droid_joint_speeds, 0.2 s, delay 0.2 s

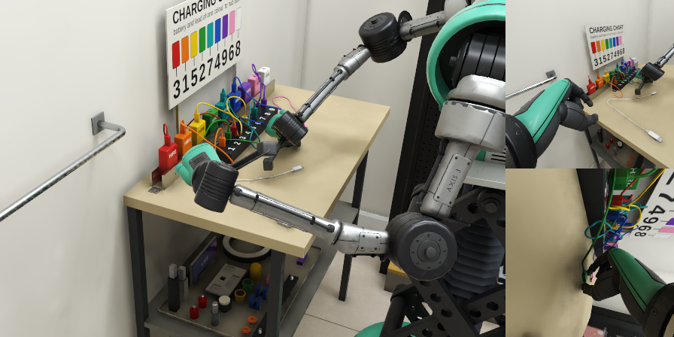R joints 70 14 -109 73 30 -109 77, 476 -185 12, -25 -74 -63, 93 -37 7, 9, tips 14 30 124, 16 62 125, 6 44 75, -10 40 66, -22 39 60. L joints 7 29 22 96 90 -82 -36, 456 304 163, 7 -62 -78, -79 45 -42, 8, tips 15 -31 125, 15 -64 125, 6 -44 74, -10 -40 66, -21 -39 60. Torso joints 308. Base. Camera 23 1179 744, 33 -80 -50, -92 -40 4

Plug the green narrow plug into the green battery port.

[-0.01, 0.00, 0.00, -0.01, 0.00, 0.01, 0.00, 0.92, 0.010, -0.001, -0.002, 0.000, 0.000, 0.000, 0.000, 0.000, 0.000, 0.000, 0.000, 0.000, 0.000, 0.000, 0.000, 0.00, 0.00, 0.00, 0.00, 0.00, 0.00, 0.00, 0.92, 0.000, 0.000, 0.000, 0.000, 0.000, 0.000, 0.000, 0.000, 0.000, 0.000, 0.000, 0.000, 0.000, 0.000, 0.000, 0.000, 0.000, 0.000, 0.00]
